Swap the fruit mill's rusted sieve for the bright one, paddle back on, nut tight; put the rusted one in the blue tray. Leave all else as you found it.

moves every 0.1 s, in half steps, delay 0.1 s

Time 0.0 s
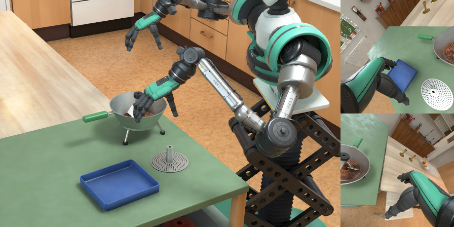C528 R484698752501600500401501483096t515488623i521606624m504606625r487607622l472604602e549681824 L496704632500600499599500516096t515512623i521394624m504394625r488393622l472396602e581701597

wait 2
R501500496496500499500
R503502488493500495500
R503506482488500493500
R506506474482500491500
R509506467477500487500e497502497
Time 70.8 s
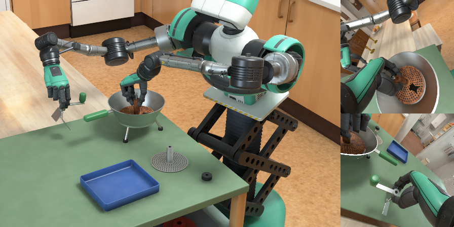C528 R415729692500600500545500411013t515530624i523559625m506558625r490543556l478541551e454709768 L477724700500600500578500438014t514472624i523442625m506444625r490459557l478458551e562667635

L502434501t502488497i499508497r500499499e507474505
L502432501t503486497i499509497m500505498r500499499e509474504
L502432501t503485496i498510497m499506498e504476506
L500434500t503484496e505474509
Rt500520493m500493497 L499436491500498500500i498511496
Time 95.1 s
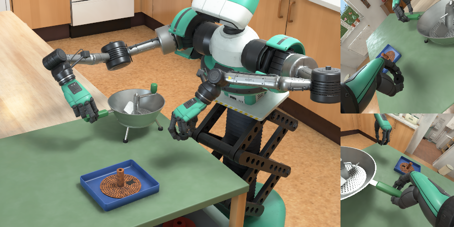C528 R441729672522596516559500420021t515527625i524564626m506564626r490540566l479539559e456705749 L515727652500600500594500535023t515473624i524436625m506434625r490457556l478459551e613668622

Rt502515495i498488497m499491496r500500497l501500497 L443452572500484500500e398444513
Rt502520493i498486495m499489495 L445454573500484500500
Ri498487496r500500497 L445454573500486500500
Rm500491496r500500497l501500498 L442456574500488500500
Rl500500498 L442456574499486502500e410458548
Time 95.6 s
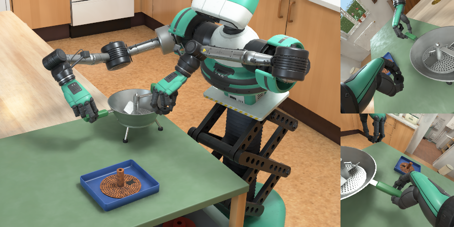C528 R441729672522596516559500419019t515529624i524562626m506562625r490540562l479539556e456705749 L499715672501600500588500547023t515473624i524436625m506434625r490457556l478459551e586655629

Rr500500497l500500498 L442456574499486502500e415458556
Rr500500497l500500498 L442458574500486500500e416466564
L442466576502486501500e419476567
Rr499501498l500501498 L442476576499486502500e422484572
L447496567499488502500e431496565
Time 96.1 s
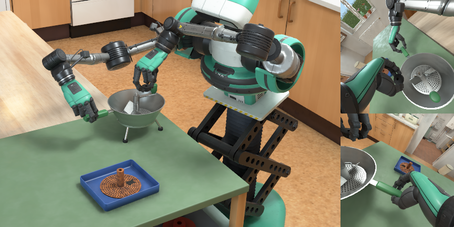C528 R441729672522596516559500419019t515529624i524562626m507562625r490540558l479539553e456705749 L483705692500600500581500559023t515473624i524436625m506434625r490457556l478459551e563647646

L456518556500490500500e443504557
Rr500501499l500501499 L477530532
L494532510
L501522498501500503500
Rr500501499l500501499 L503508499
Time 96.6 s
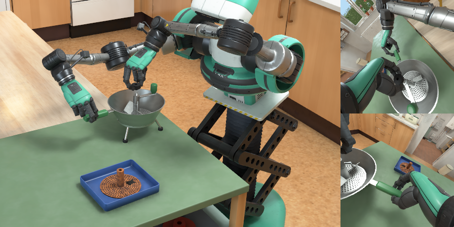C528 R441729672522596516559500419019t515528624i524562626m507562625r490541557l478541551e456705749 L477712700500600500578500563023t515473624i524436625m506434625r490457556l478459551e554649654

hold
hold
L500500500
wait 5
L502498501t501481495i498511497
hold
hold
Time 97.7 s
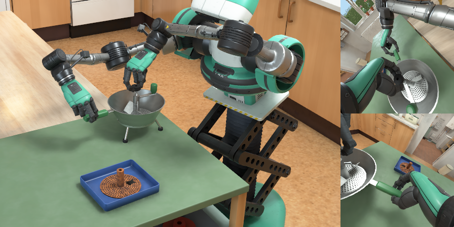C528 R441729672522596516559500419019t515528624i524562626m507562625r490542556l478542551e456705749 L477712700500600500578500563023t515474624i524436625m506434625r490457556l478459551e554649654

hold
L501502503
L501506503
L502510501
L502510501
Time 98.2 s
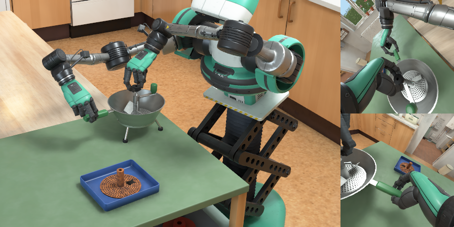C528 R441729672522596516559500419019t515528624i524562626m507562625r490542556l478542551e456705749 L477713700500600500578500563023t514474624i524436625m506434625r490457556l478459551e554649654

L502510501
L501512503
L501512503
hold
L502498501
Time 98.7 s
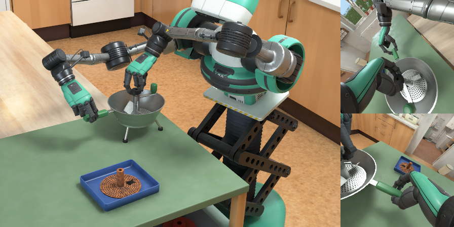C528 R441729672522596516559500419019t515528624i524562626m507562625r490542556l478542551e456705749 L477716700500600500578500563023t514473624i524436626m506434625r490457556l478459551e553650654

hold
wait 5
L502500501500528500500
L504502501501570498500t502483495m501508497
L504502500501598498500e547534426
L504504500502606501500
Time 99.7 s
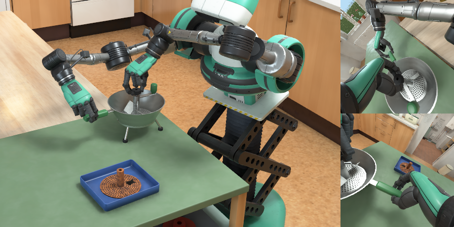C528 R441729672522596516559500419019t515528624i524562626m507562625r490542556l478542551e456705749 L477716700501600500594499533023t515473624i524436626m506434625r490457556l478459551e559654644

L504504500502604501500
L503504497502598501500
L503506497502594501500e506568470
L501506498502594501500
L499506497500594500500t501484496m500507498
